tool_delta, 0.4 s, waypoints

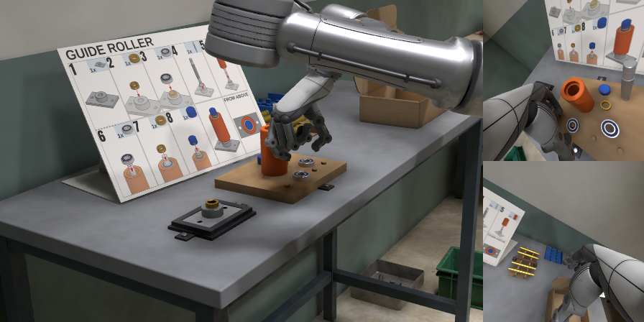R 285 121 1505, 0 100 0, -57 0 82, 104, tips 9 -10 133, 25 112 135, 7 113 135, -11 113 131. L 96 380 1192, 17 98 6, 92 -18 35, 26, tips 15 -22 122, 17 -80 124, 7 -47 80, -11 -44 71. Camera 446, -1 31 95, 100 4 0

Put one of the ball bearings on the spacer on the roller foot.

R500500500 L500492541500500500499t500500500i500500500m500500500r500500500
